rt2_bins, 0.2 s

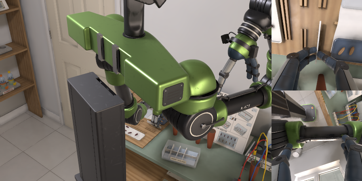R 245 -235 1645, 0 0 -100, 100 0 0, 126, tips 0 -75 146, 12 74 147, -12 74 147. L 502 491 887, -8 -3 -100, 93 35 -9, 0, tips 0 9 144, 12 -8 146, -12 -8 146. Base. Camera -432 -760 2128, 45 72 -54, 85 -53 0

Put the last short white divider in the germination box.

0 128 128 128 128 128 128 0 128 128 128 128 128 128 128 128 128 118 117 150 128 128 121 255 128 128 128 128 128 128 128 128 128 128 128 128
